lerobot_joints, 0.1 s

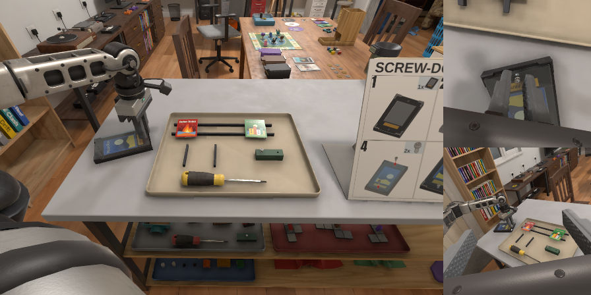R joints 60 35 -4 119 -75 78 1, 375 -107 440, 24 96 -15, 97 -25 -5, 110. L joints 48 82 -54 89 -95 84 -56, 387 509 34, 0 0 -100, -87 -49 0, 16. Torso joints 352. Base. Head 34 43. Camera 108 47 430, 60 41 -68, 57 -82 0
{"right_j1.pos": 60.0, "right_j2.pos": 35.4, "right_j3.pos": -4.4, "right_j4.pos": 118.9, "right_j5.pos": -74.8, "right_j6.pos": 77.5, "right_j7.pos": 0.5, "right_grip.pos": 100, "left_j1.pos": 47.5, "left_j2.pos": 81.9, "left_j3.pos": -53.8, "left_j4.pos": 88.6, "left_j5.pos": -95.5, "left_j6.pos": 84.1, "left_j7.pos": -55.7, "left_grip.pos": 15, "t1.pos": 351.9, "forward.pos": 0.0, "left.pos": 0.0, "turn_left.pos": 0.0, "pan.pos": 34.5, "tilt.pos": 42.9}

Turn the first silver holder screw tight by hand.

{"right_j1.pos": 60.0, "right_j2.pos": 35.4, "right_j3.pos": -4.4, "right_j4.pos": 118.9, "right_j5.pos": -74.8, "right_j6.pos": 77.5, "right_j7.pos": 0.5, "right_grip.pos": 100, "left_j1.pos": 46.9, "left_j2.pos": 81.8, "left_j3.pos": -53.0, "left_j4.pos": 88.5, "left_j5.pos": -95.5, "left_j6.pos": 84.3, "left_j7.pos": -26.3, "left_grip.pos": 15, "t1.pos": 351.9, "forward.pos": 0.0, "left.pos": 0.0, "turn_left.pos": 0.0, "pan.pos": 34.5, "tilt.pos": 42.9}
